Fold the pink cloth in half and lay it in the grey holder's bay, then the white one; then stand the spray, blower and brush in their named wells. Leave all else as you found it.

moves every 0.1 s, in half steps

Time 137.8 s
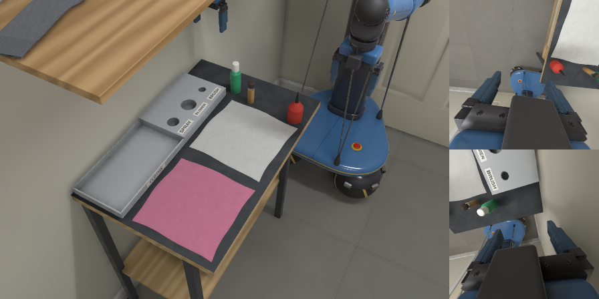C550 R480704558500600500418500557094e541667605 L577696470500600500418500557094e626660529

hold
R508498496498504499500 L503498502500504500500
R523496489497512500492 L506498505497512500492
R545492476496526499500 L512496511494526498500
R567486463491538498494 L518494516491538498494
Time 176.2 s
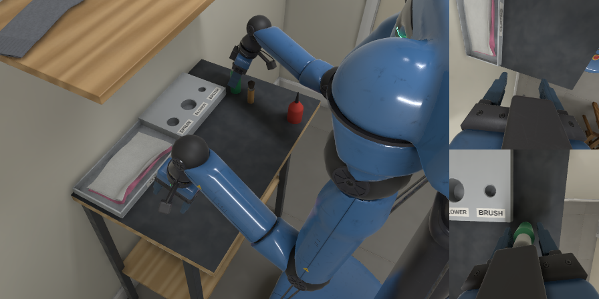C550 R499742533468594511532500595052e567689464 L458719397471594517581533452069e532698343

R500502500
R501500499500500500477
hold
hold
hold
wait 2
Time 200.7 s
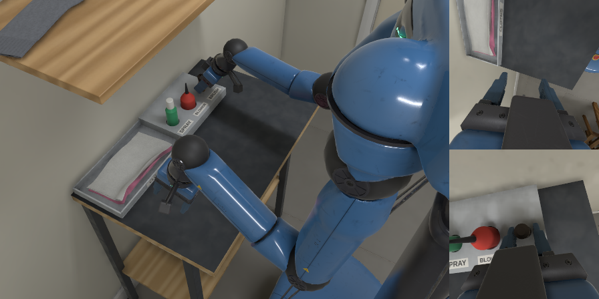C550 R471743527450582529551500586038e561689458 L458719397471594517581533452069e532698343

R504484498
R510466495
R516448491
R523438486
R529434483
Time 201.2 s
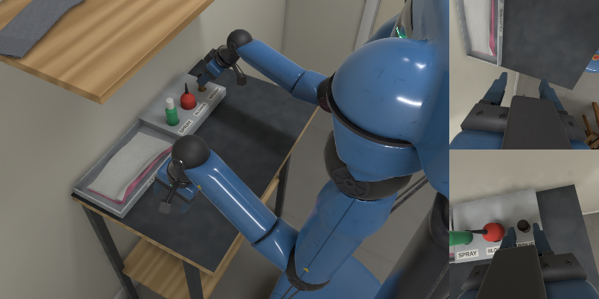C550 R475732525450582529551500586038e564690456 L458719397472594517581533452069e532698343

R540438476500500500518
R555450469
R566462462499500499539
R570472458
R560480463500500500520
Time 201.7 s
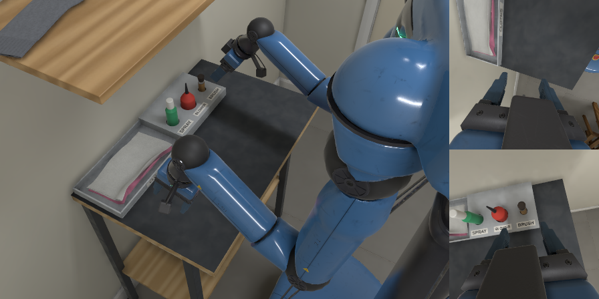C550 R490719516450582529551500586075e575695447 L458719397472594517581533452069e532698343

R544488475
R525494487
R508498494
hold
R500500500
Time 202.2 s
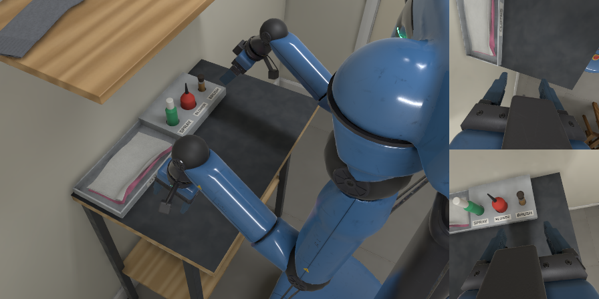C550 R496717513450582529551500586080e579697443 L458719397472594517581533452069e532698343

hold
hold
hold
hold
hold
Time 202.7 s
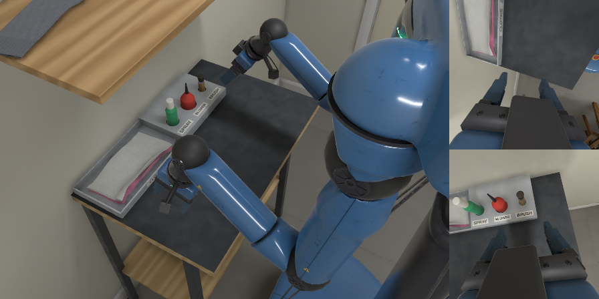C550 R496717513450582529551500586080e579697443 L458719397471594517581533452069e532698343

hold
hold
hold
hold
hold
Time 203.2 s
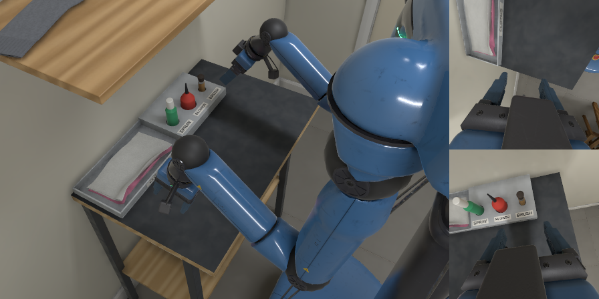C550 R496717513450582529551500586080e579697443 L458719397471594517581533452069e532698343

done
